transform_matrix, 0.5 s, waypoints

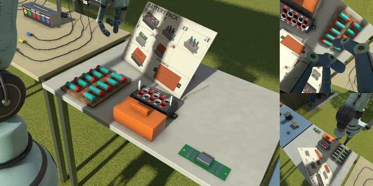R 412 15 293, -4 -2 -100, -2 100 -2, 32, tips 0 27 107, 20 11 146, -20 11 146. Base. Camera -210 -535 662, 66 45 -60, 60 -80 6
matrix: -0.999 -0.024 -0.039 0.412 -0.023 1.000 -0.022 0.015 0.040 -0.021 -0.999 0.293; gripper: 0.032; thumb: 0.000 0.027 0.107; index: 0.020 0.011 0.146; middle: -0.020 0.011 0.146
base: 0.000 0.000 0.000

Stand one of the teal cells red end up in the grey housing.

matrix: -0.995 -0.072 -0.075 0.491 -0.034 0.907 -0.420 0.149 0.098 -0.415 -0.904 0.165; gripper: 0.033; thumb: 0.000 0.028 0.099; index: 0.020 0.012 0.146; middle: -0.020 0.012 0.146
